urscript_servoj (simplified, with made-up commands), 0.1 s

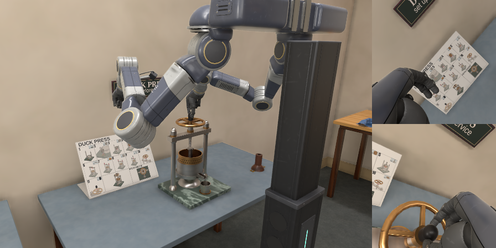R joints 23 44 -70 97 7 -98 70, 510 -83 396, 0 2 -100, 94 -35 -1, 11, tips 14 29 124, 15 65 125, 7 45 63, -10 42 56, -22 41 51. L joints 66 47 -67 106 47 -80 3, 498 262 448, 1 0 -100, -96 29 -1, 54, tips 15 -12 124, 24 -82 125, 6 -81 125, -10 -40 66, -21 -39 59. Torso joints 836. Base. Camera -518 770 740, 75 -60 -28, -62 -78 2
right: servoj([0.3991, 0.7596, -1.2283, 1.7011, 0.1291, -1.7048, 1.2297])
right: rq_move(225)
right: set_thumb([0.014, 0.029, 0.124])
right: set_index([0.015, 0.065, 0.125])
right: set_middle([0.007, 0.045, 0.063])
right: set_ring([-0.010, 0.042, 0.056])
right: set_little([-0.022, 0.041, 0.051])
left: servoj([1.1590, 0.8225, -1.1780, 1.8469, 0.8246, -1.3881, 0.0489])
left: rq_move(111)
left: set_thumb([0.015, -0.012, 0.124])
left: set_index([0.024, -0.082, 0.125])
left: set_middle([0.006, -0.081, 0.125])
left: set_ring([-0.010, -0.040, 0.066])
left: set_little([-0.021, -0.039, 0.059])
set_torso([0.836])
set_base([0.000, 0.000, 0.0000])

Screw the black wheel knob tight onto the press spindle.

right: servoj([0.2396, 0.7758, -1.1366, 1.6015, 0.0578, -1.8813, 1.4592])
right: rq_move(255)
right: set_thumb([0.018, 0.048, 0.118])
right: set_index([0.019, 0.046, 0.119])
right: set_ring([-0.011, 0.042, 0.056])
right: set_little([-0.021, 0.041, 0.051])
left: servoj([1.1602, 0.8214, -1.1782, 1.8473, 0.8249, -1.3876, 0.0482])
left: set_middle([0.006, -0.082, 0.126])
left: set_ring([-0.010, -0.040, 0.065])
set_base([0.000, 0.000, 0.0003])
